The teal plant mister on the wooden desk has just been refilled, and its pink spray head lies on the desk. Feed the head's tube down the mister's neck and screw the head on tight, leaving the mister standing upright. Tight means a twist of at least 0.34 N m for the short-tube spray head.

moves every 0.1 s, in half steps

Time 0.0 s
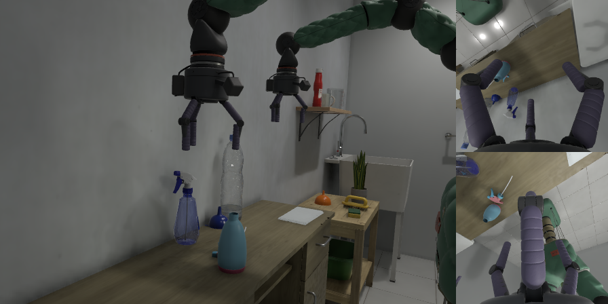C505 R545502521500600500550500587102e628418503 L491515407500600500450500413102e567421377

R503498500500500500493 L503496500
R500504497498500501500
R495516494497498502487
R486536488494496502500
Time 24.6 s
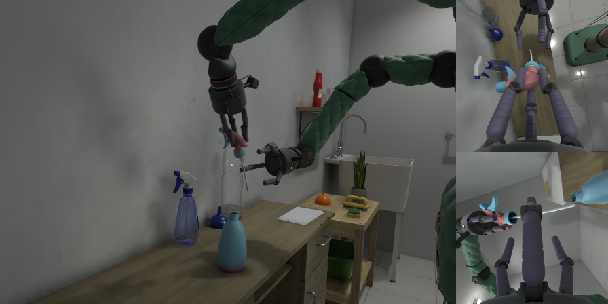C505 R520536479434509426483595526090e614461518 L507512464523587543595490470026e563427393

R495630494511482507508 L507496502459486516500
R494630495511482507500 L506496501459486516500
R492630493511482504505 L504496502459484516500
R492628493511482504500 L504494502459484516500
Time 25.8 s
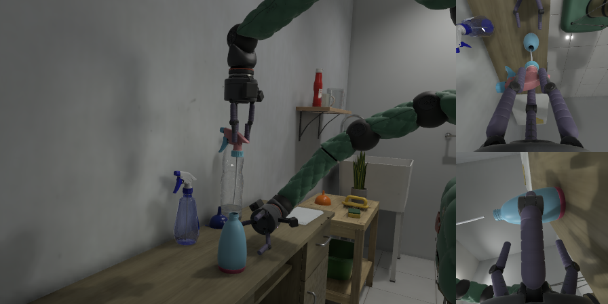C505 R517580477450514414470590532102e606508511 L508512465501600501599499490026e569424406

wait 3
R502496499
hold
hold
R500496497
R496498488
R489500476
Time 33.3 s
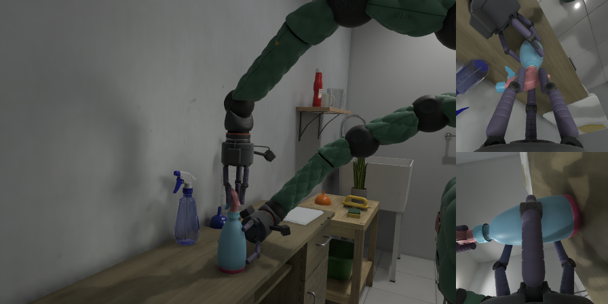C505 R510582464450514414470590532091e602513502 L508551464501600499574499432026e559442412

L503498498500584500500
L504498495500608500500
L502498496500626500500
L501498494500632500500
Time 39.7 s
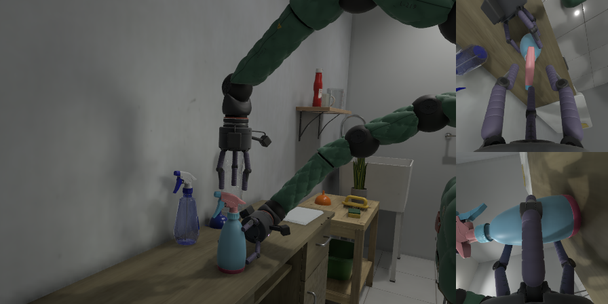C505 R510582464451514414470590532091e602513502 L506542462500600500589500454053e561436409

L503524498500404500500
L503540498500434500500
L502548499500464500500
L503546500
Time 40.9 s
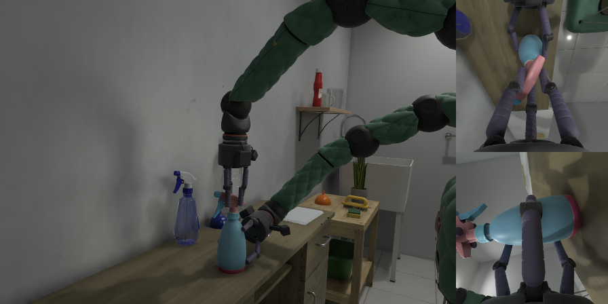C505 R510582464451514414470590532091e602513502 L506552462501600500600499491026e558442411

hold
hold
hold
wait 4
L502494499
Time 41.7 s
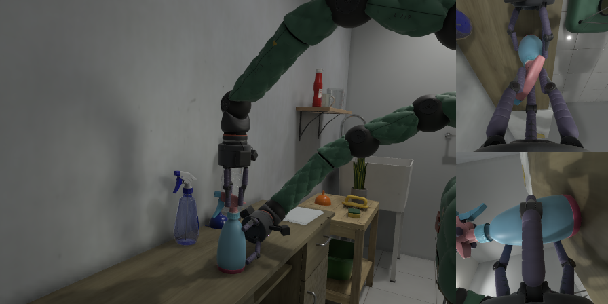C505 R510582464451514414470590532091e602513502 L506552462501600500600499491026e558442411

hold
hold
L500494500500524503500
L498494501501550502500
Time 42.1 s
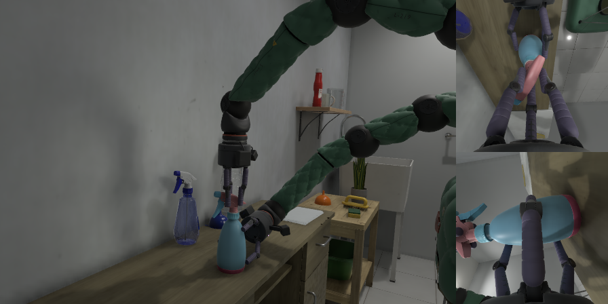C505 R510582464450514414470590532091e602513502 L506552462501600500599499489026e558442411

L497494502501588502500
L496496505500616500500
L496496508501636502500
L497496510501644502500
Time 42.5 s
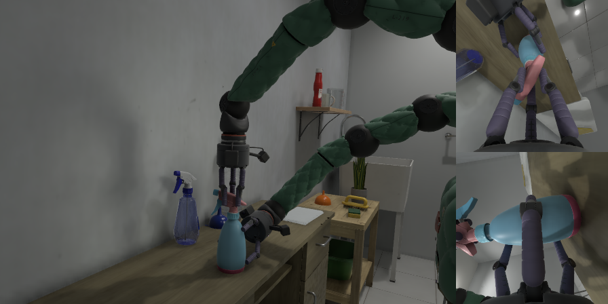C505 R510582464450514414470590532091e602512502 L505552463501600500577499436026e558443411

L500496510501646502500
L503496510501648502500
L505496509503648500500
L507496509502648499500
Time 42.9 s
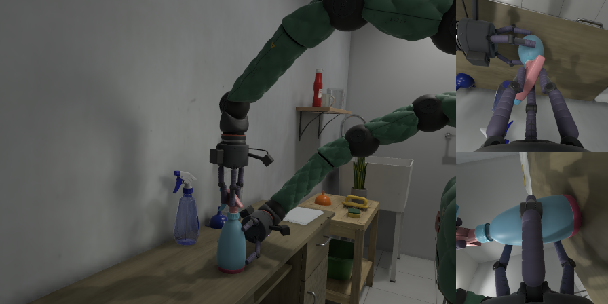C505 R510582464450514414470590532091e602512502 L505552464500600499504499400026e558443413

L509496508502646499500
L511496507502646499500
L512496506502646499500
L512494503502648499500
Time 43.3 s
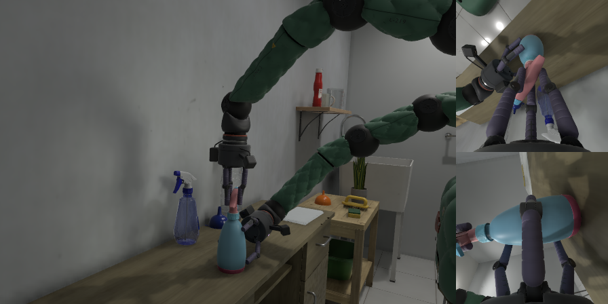C505 R510582464450514414471590532091e602512502 L505553465499600499429499429026e558443413

L512494503500648497500
L513494500500648497500
L513494497500646497500
L514496495500646497500
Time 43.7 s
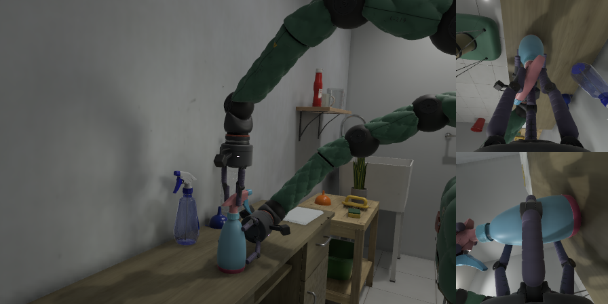C505 R510582464451514414471590532091e602512502 L507553466499600500400499506026e558442413

L511496491500646497500
L508494491500644497500
L507494492500632497500
L507494492499616498500
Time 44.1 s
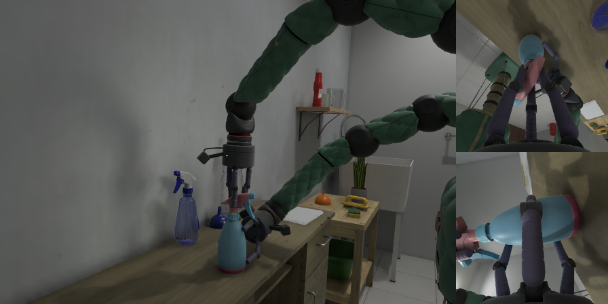C505 R510582464451514414471590532091e602512502 L508553465499600500435499576026e558441412

L505494494499594498500
L505494494499576498500
L504494495499560498500
L504494495499550498500
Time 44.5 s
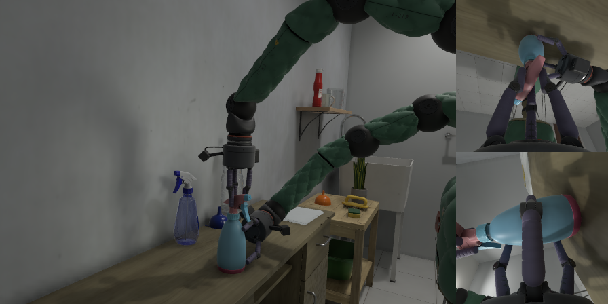C505 R510582464450514414471590532091e602512502 L508553464499600501478499598026e558440411

L502494496499542498500
L502494496499536498500
L503494498499526498500
hold
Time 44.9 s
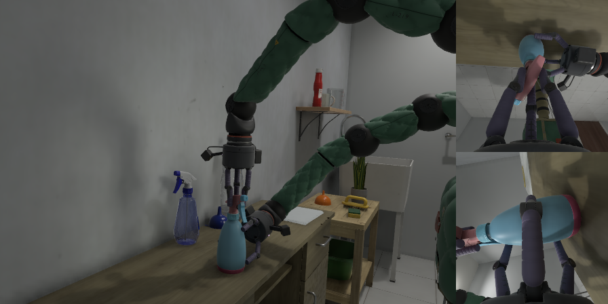C505 R510582464450514415471590532091e602512502 L508553463499600501498499600026e558440411

hold
hold
hold
L504494499499504498535
hold
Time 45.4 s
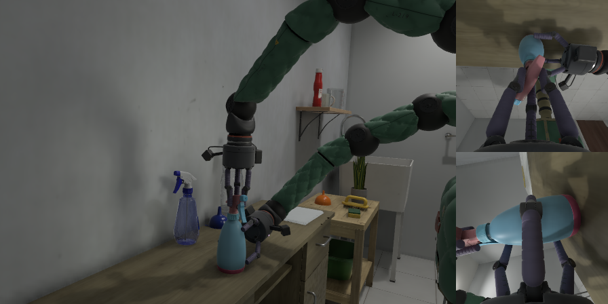C505 R510582464449514415471590532091e602512502 L508553463499600501500499600026e558440411

hold
hold
hold
hold
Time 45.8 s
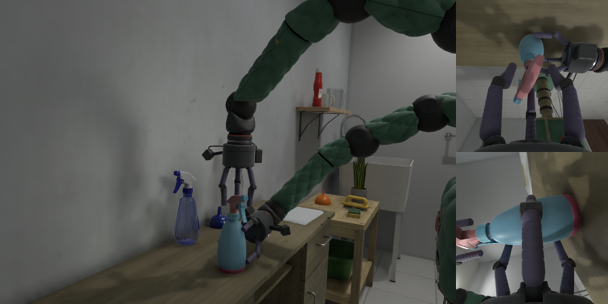C505 R510582464451514414470590532091e602513502 L508552463500600500501500600061e558440411

R504496499500500500511 L502492499
L502484499
L502468499
L503454500
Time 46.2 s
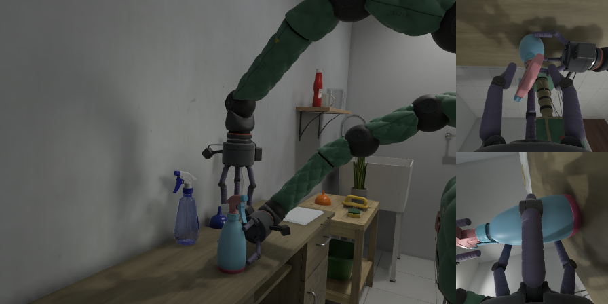C505 R510583464451514414471590532100e602512502 L508551463500600500501500600061e559439411

L503442500
L503438500
R507492509 L502436499
R518488527 L502436499
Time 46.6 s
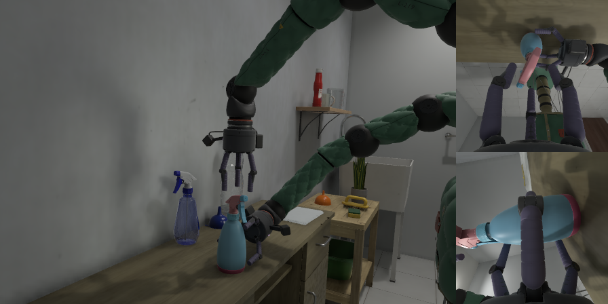C505 R510582464451514414471590532102e602512502 L508542463500600500501500600061e561434409

R533480556 L502436499
R549472583 L503436500
R556468596 L506442501
R552470586 L503450500
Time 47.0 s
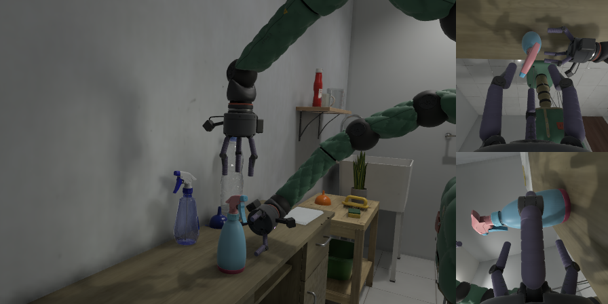C505 R516579475450514414471590532102e605507510 L508532463500600500501500600061e564429408

R539478561 L503464500
hold
R510492513
hold
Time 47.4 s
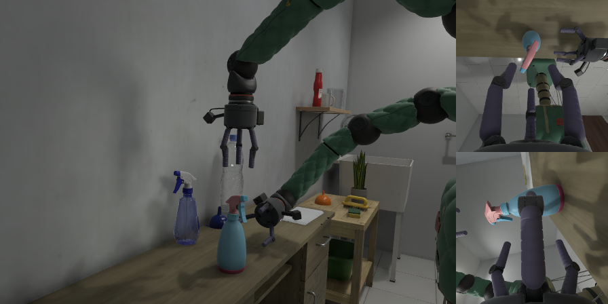C505 R521577483451514414471590532102e608504516 L508528463500600500501500600061e565428407

L502496499
hold
R502496499
hold
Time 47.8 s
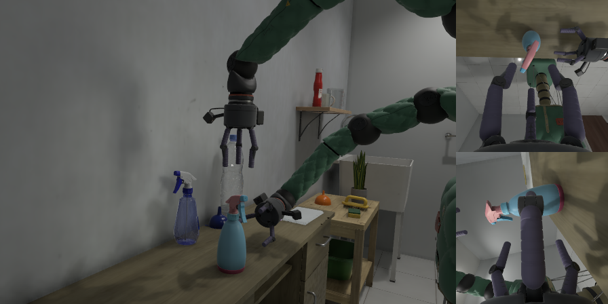C505 R521577483451514414471590532102e608504516 L508528463500600500501500600061e565428407

hold
hold
hold
hold
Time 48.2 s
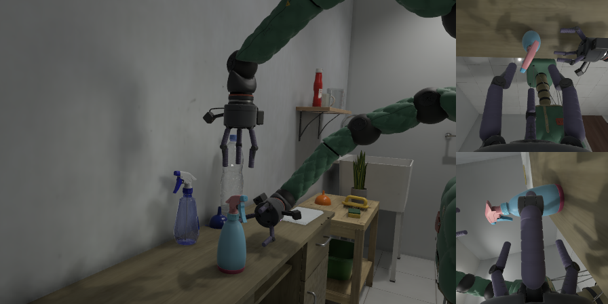C505 R521577483451514414471590532102e608504516 L508528463500600500501500600061e565428407

done
